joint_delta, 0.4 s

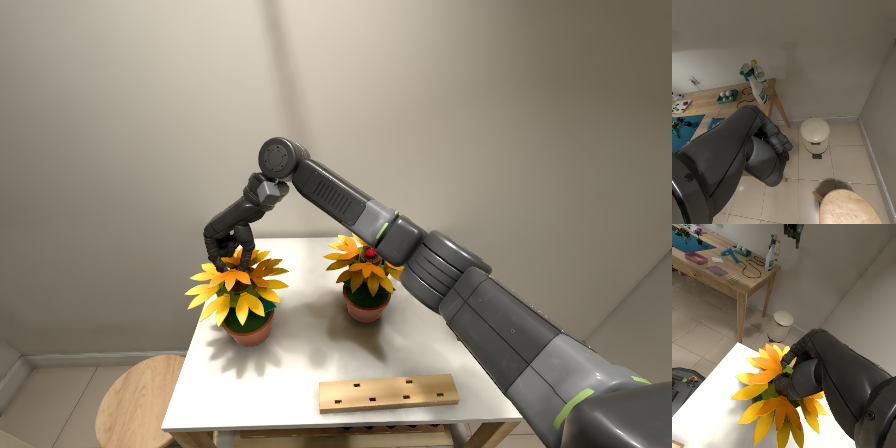R joints 68 8 -51 62 88 -84 -29, 504 52 1036, -28 9 -95, 20 98 4, 3, tips 15 33 124, 16 57 125, 7 44 72, -10 40 64, -22 39 58. L joints 78 73 -67 85 45 -94 111, 487 610 1096, 34 4 -94, 15 -99 2, 0, tips 21 -44 80, 18 -47 124, 6 -44 74, -10 -40 67, -22 -39 60. Torso joints 362. Base. Head -16 39. Camera 77 -20 1465, 74 -22 -64, -28 -96 0

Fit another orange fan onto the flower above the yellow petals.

R489489497481494513482497t500501500i500499500m500500501r500500500l501500501 Lt501500500i500500500m500500500r500500500l500500500 B500500500
